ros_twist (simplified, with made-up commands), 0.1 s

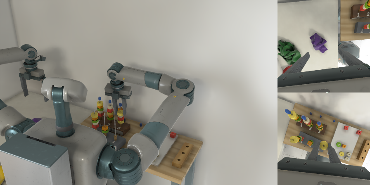R 549 30 193, 17 2 -98, 12 -99 0, 35. L 446 495 229, 0 0 -100, 0 -100 0, 128. Base. Camera -693 -616 1090, 80 35 -49, 40 -91 1

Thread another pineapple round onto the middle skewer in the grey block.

right_twist: {linear: {x: -0.066, y: 0.178, z: 0.067}, angular: {x: -0.03, y: -0.01, z: 0.20}}
right_gripper: {position: 0.033}
left_twist: {linear: {x: 0.000, y: 0.000, z: 0.000}, angular: {x: 0.00, y: 0.00, z: 0.00}}
left_gripper: {position: 0.128}
cmd_vel: {linear: {x: 0.000, y: 0.000}, angular: {z: 0.00}}
